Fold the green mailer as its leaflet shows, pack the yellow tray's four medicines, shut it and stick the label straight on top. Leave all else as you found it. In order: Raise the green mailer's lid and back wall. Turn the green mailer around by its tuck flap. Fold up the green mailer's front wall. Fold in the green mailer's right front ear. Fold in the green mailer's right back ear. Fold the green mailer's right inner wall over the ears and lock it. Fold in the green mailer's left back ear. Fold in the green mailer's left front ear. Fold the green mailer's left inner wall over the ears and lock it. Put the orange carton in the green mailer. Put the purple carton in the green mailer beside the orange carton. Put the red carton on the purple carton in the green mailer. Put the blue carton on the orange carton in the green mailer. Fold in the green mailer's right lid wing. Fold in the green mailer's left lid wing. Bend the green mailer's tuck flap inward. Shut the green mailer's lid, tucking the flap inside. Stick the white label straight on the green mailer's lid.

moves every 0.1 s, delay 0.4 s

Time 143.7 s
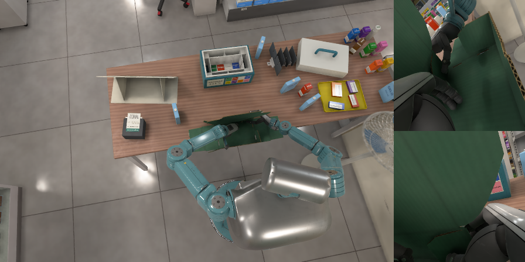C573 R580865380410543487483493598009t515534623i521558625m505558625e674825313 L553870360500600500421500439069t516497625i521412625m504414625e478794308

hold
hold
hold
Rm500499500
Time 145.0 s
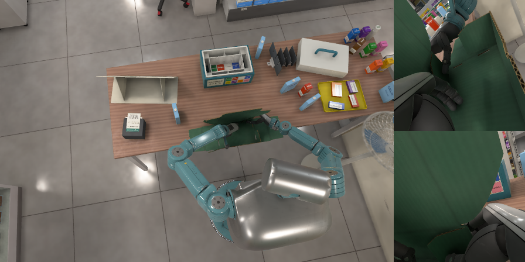C573 R581865380410543487483492598012t515534624i521560626m504561626e674825314 L554870360501600500421501439070t516500624i521414625m504416624e479795309

R508500502499496499500t501486500i500514500m500514500
R509501501499495499500t500490499i500508500m499507500e505494504
R509501501499495499500t500496500e505493505
R511500502499496499500
R513500502499496499500
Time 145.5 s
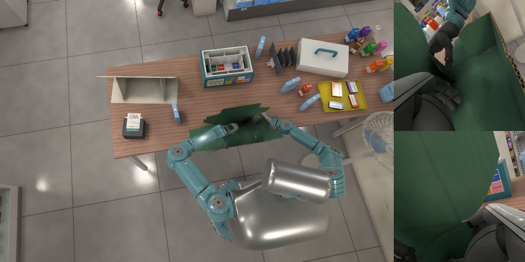C573 R582864380411543485480493598034t515523625i521571625m505572625e675824314 L554870360501600500421501439070t516500624i521414625m504416624e479795309

R518500504
R522500507
R526498509499501500500
R529494511
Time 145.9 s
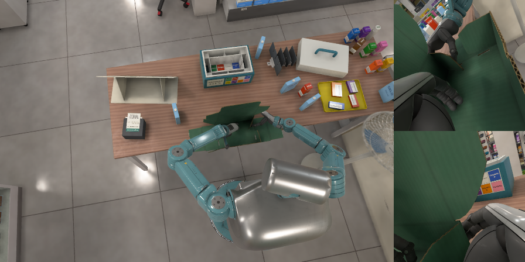C573 R586864379413544479474495596050t515514624i521579625m504579625e677821315 L554870360501600500421501439070t516500624i521414625m504416624e479795309

R527493511
R522494510
R513497506
R505499504500501500500
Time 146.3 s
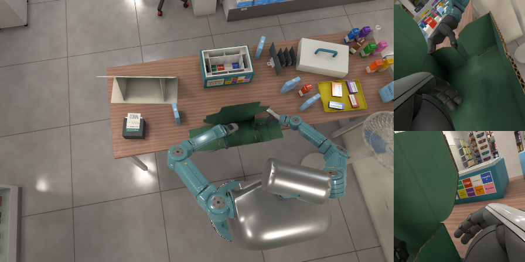C573 R595863381413544477472495596050t515514625i521579625m504579625e681820314 L554870360501600500421501439070t516500624i521414625m504416624e479795309

hold
hold
hold
hold
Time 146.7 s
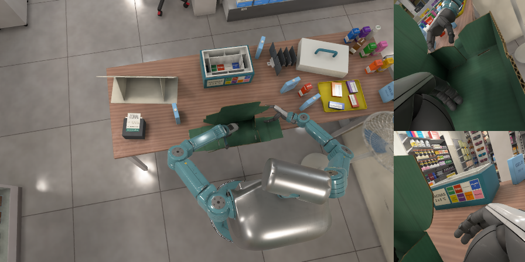C573 R605860384413544477473496596050t515514625i521579625m504579625e684817313 L554870360501600500421501439070t516500624i521414625m504416624e479795309

R500502501
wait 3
Rt500499500i500502500m500499500
Rt500493501i498509501m500488495
Rt500484501i496518501m501474479
Rt500478499i495522499m502469461
Rt500481497i496516497m502477461
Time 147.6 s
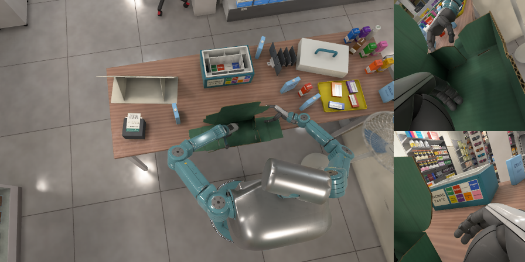C573 R605861384413544478473495596050t515514625i521579625m504579625e685817313 L554870360501600500421501439070t516500624i521414625m504416624e479795309

Rm501491472
hold
Rm500500494
Rt500499500
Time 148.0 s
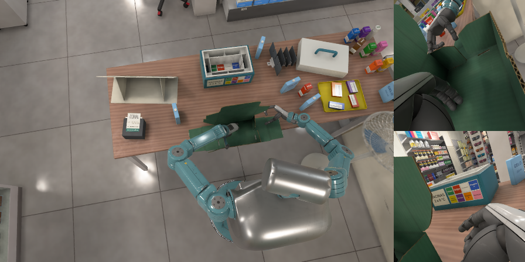C573 R605861384413544478473495596064t515496625i517600626m505548595e685817313 L554870360501600500421501439070t516500624i521414625m504416624e479795309

hold
hold
R499502501
Re494511493
Re489518488
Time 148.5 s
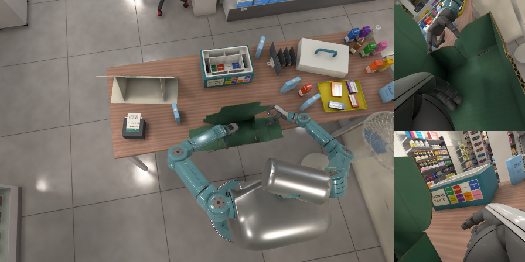C573 R605861384413544478473495596072t515488623i516605624m506544574e685817313 L554870360501600500421501439070t516500624i521414625m504416624e479795309

R500501502e487519488
Re485518489
Re482519488
Re480519488
Re477518489
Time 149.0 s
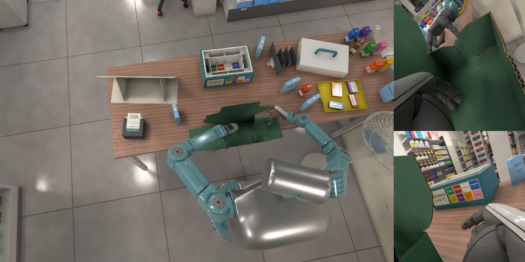C573 R605861384413544478473495596072t515488623i516605624m506544574e682821310 L554870360501600500421501439070t516500624i521414625m504416624e479795309

Re474517491
Re471516492
Re469515494
Re467513496
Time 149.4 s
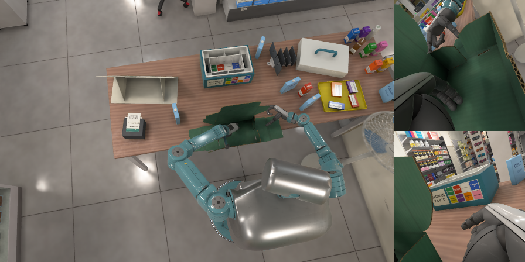C573 R605861384413544478473495596072t515488623i516605624m506544574e675829305 L554870360501600500421501439070t516500624i521414625m504416624e479795309

Re466510498
Re476505499
hold
R500502502
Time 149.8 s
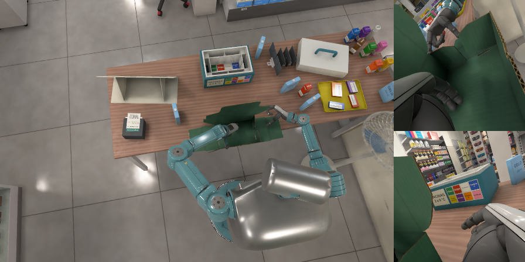C573 R605861384413544478473495596072t515488623i516605624m506544574e663836302 L554870360501600500421501439070t516500624i521414625m504416624e479795309

hold
hold
hold
hold
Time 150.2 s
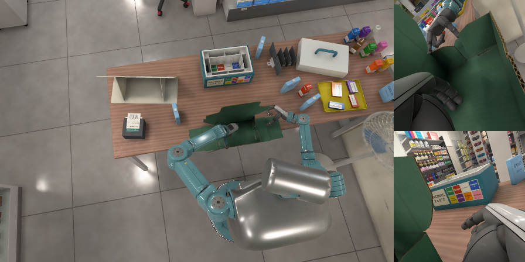C573 R605861384413544478473495596072t515488623i516605624m506544574e653839301 L554870360501600500421501439070t516500624i521414625m504416624e479795309

R511495504504498499500t500510502i499490502
R523490505509496498500t500515502i499484502
R532486506513494498500t500516501i500484501
R537485505515493497500t500511500i500489500
R538485503516493496500t500510500i500490500
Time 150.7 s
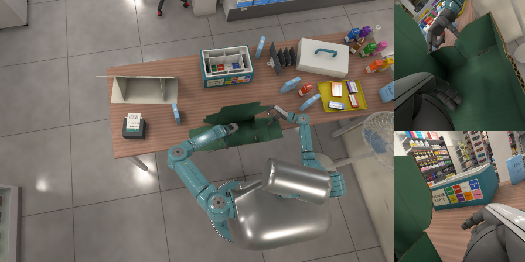C573 R605861384413544478473495596071t515488623i515605624m506544574e653838301 L554870360501600500421501439070t516500624i521414625m504416624e479795309

R536487499517493496500t500512500i500489500
R532491495517493497500t500512500i500490500
R530495491517494497500t500509500i500495500
R527498487517494496500t500502500i500497500
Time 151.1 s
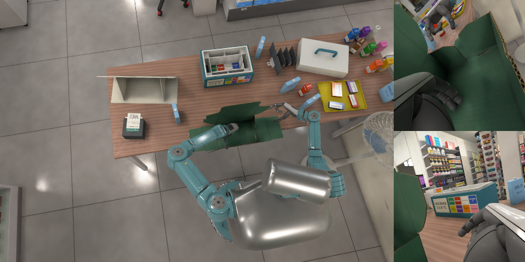C573 R619854386417552480464477591044t515505625i515586626m506544574e660836304 L554870360501600500421501439070t516500624i521414625m504416624e479795309

R524500483517494496500t500502500
R519504479517493496500t501504499i501492499m500500499
R516508476517494496500t500501500i500499500m501500500
R512511473517494496500
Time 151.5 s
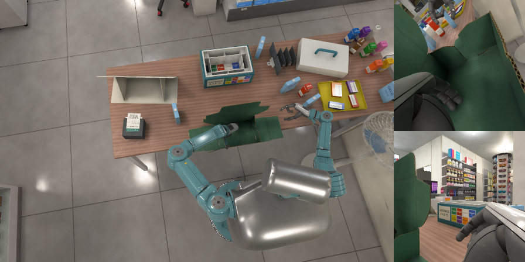C573 R633851383422561488455457578027t515518625i515576626m506544574e668833303 L554870360501600500421501439070t516500624i521414625m504416624e479795309

R508514470516494496500t500499500m500500501
R503518469516494496500
R498522468517495495500
R491525470517496494500
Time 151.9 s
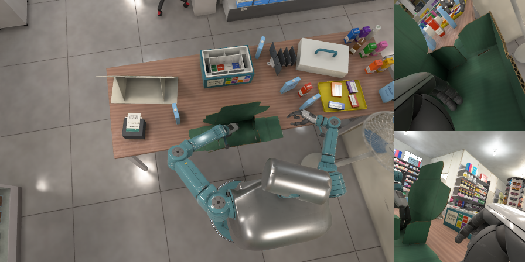C573 R642853373427568498445443561023t515520624i515572625m506544574e672835296 L554870360501600500421501439070t516500624i521414625m504416624e479795309

R486527475517496494500
R482524486514497495500
R482519495511498495500
R488512500
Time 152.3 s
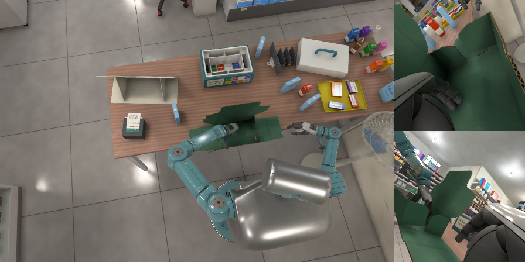C573 R642860359432572511437434540024t515519624i515574626m506544574e671838283 L554870360501600500421501439070t516500624i521414625m504416624e479795309

R495505502502499499500
hold
hold
R500501501499500500500
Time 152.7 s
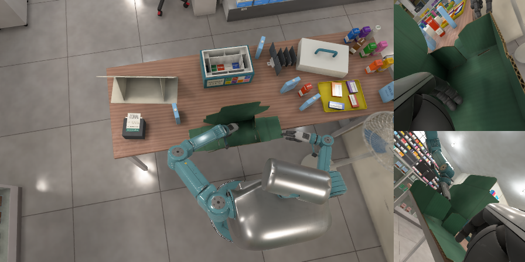C573 R636869354437574523430433525024t515519624i515574626m506544574e665841275 L554870360501600500421501439070t516500624i521414625m504416624e479795309

hold
R497501502
R493502503
R487504504
R481505505
R480498505499500499500
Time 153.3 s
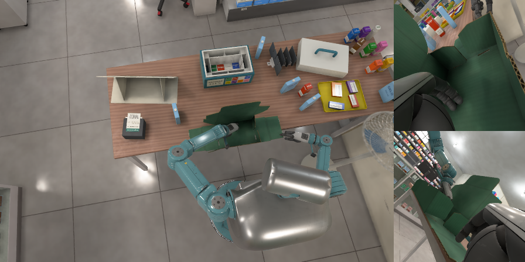C573 R635870354437574522430433524024t515519624i515574626m506544574e665841275 L554870360501600500421501439070t516500624i521414625m504416624e479795309

R484486504499499497500
R488475502499498496500
R489467501498497495500e503500502
R488464501498496494500
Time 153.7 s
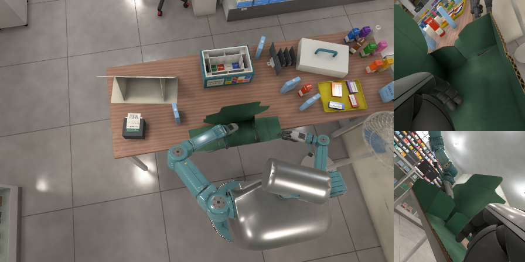C573 R630871355437574522430433524024t515519624i515574626m506544574e662842275 L554870360501600500421501439070t516500624i521414625m504416624e479795309

R485465501498496494500t499502500
R480467500498496493500
R476469499498497492500
R473472498498497492500t499503500
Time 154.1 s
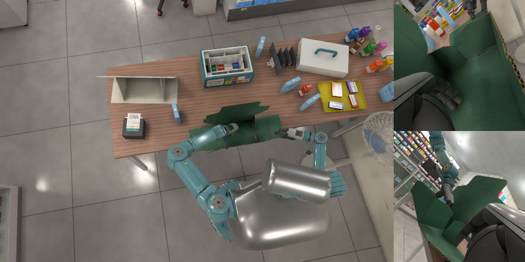C573 R625861355441578519426438524026t516518624i515574626m506544574e662842275 L554870360501600501421501439070t516500624i521414625m504416624e479795309

R470475497497497491500e495499521
R467479497497497490500
R464483497497497490500
R462488497497497490500
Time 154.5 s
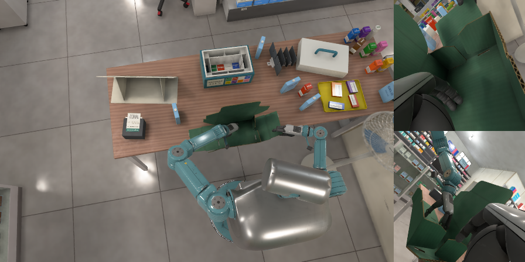C573 R617847354449585514418447521026t515518624i515574626m506544574e664841279 L554870360501600500421501439070t516500624i521414625m504416624e479795309

R461491496498497491500
R461495496498497492500e477499523
R462499496499497493500e477498520
R466503496499497495500e488496517
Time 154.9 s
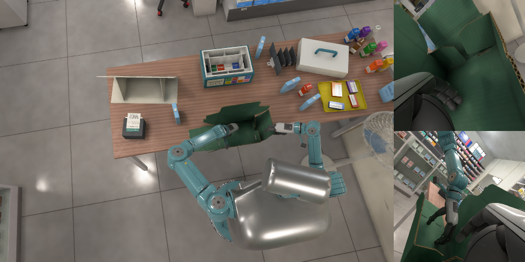C573 R603838352461592509410460519025t515519625i515574626m506544574e662840289 L554870360501600500421501439070t516500624i521414625m504416624e479795309

R474506497499497497500e495496512
R480508498t501503500e495498505
R484509499500498500500t502505499e493501500
R486510499500497500500
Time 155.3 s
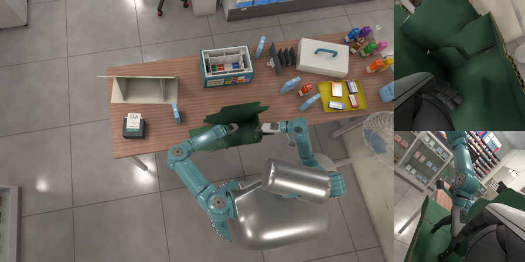C573 R588835350473596505405473516025t514519625i515574626m506544574e653839300 L554870360501600500421501439070t516500624i521414625m504416624e479795309

R488512500t503506499
R489514500e505499500
R491515500e509498500
R493515501500499501500
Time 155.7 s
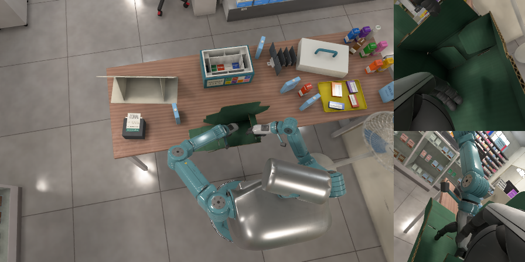C573 R579838348476597504404476513027t513517625i515574626m506544574e651838303 L554870360501600501421501439070t516500624i521414625m504416624e479795309

R494517500
R495516500
R497513501t501501500
R498509502t501500500
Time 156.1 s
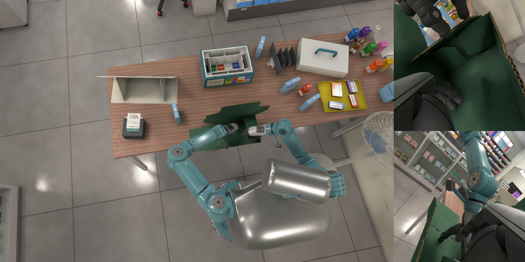C573 R574843348477597503404476511024t515520624i515574626m506544574e652838303 L554870360501600500421501439070t516500624i521414625m504416624e479795309

hold
Rt500499501
Rt500498501
hold
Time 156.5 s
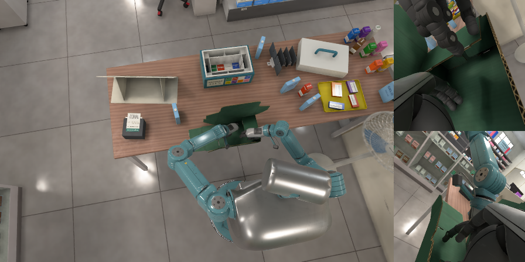C573 R572849347476597503404476510022t516522624i515574626m506544574e652839301 L554870360501600500421501439070t516500624i521414625m504416624e479795309

Rt500497500
R503499502t499502500i500497500
R508492503t500507499i501491499m500500498
R516485505t500514497i501485497m500500497
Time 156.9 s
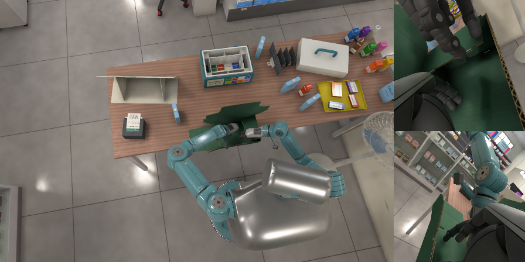C573 R572849347476597503404475510022t516522624i515574626m506544574e652839301 L554870360501600500421501439070t516500624i521414625m504416624e479795309

R523480506499501500500t499498500i499500500m500500501
R529481507499502500500t498493501i499505501m500500502
R532485508500503500500t498488502m500500502
R535491508500503501500t499492501i500503500e522497494
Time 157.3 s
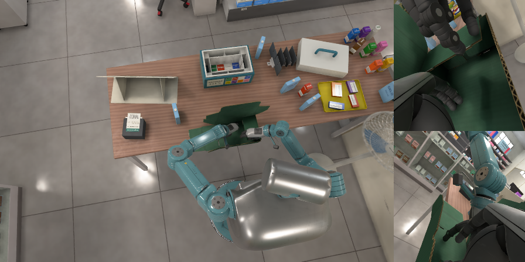C573 R573848347476597503404476510018t516524624i515571626m506543574e653839301 L554870360501600500421501439070t516500624i521414625m504416624e479795309

R537497508500503503500t500495501e523499486
R538500509501504506500
R538501509501504508500
R535495512501503508500t501502500
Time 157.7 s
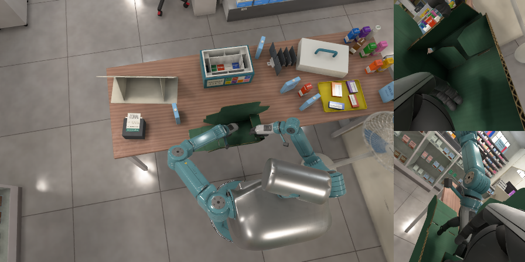C573 R585840349476597504404475513019t515523624i515570626m506543574e660836303 L554870360501600500421501439070t516500624i521414625m504416624e479795309

R529483518501501506500t501504499
R524480521500498506500
R524487520500492508500
R524497517500488510500t500501500
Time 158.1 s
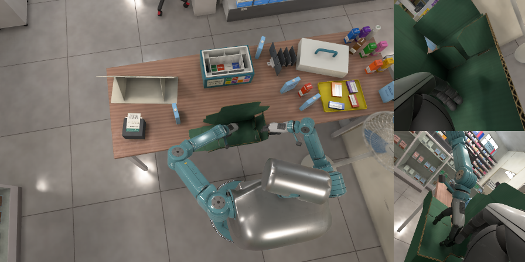C573 R601838352468595507407467518024t514518625i515571625m506543574e671836295 L554870360501600500421501439070t516500624i521414625m504416624e479795309

R522503514500487511500
R520505513500487512500
R519506513500486512500
R517506512500488510500
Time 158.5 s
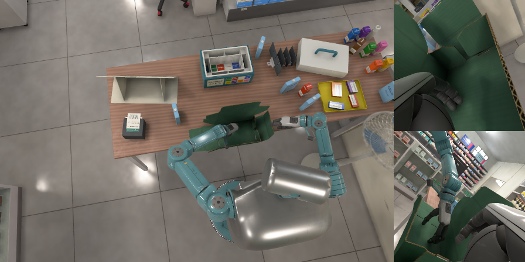C573 R612831359458590506411457514020t515522624i515571625m506543574e676832298 L554870360501600500421501439070t516500624i521414625m504416624e479795309

R514505509500490508500
R509503506500494505500
hold
R500502502
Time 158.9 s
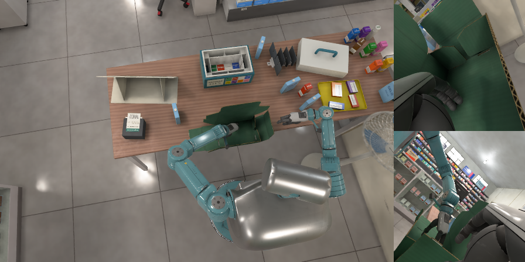C573 R621832363442581497419442496020t515522624i515571625m506543574e676829304 L554870360501600500421501439070t516500624i521414625m504416624e479795309

hold
hold
R498509502
R495517501
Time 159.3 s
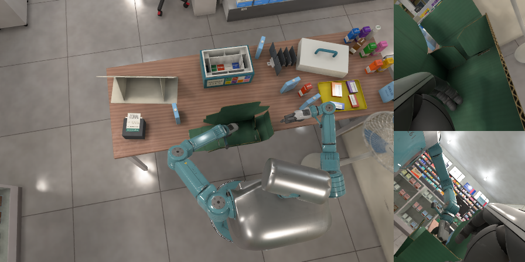C573 R625833365436576491425435488020t515522624i515571625m506543574e675827309 L554870360501600500421501439070t516500624i521414625m504416624e479795309

R492525501
R491531500
R490533500
R487530500
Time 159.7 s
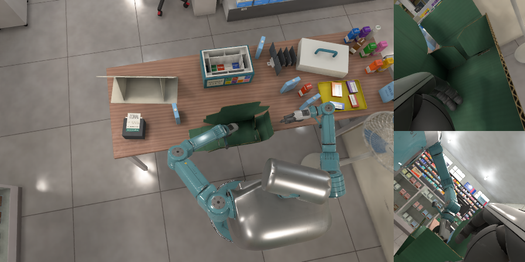C573 R625835365436577491424436489020t515522624i515571625m506543574e675828308 L554870360501600500421501439070t516500624i521414625m504416624e479795309

R482520499
R477510498
R474502497
R473499497
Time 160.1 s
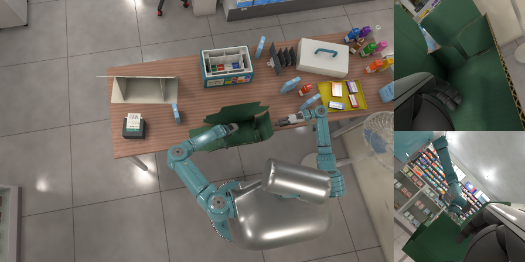C573 R621847365436576491424435489020t515522624i515571625m506543574e672830307 L554870360501600500421501439070t516500624i521414625m504416624e479795309

R473498498
R473499498
R473502497
R474506497
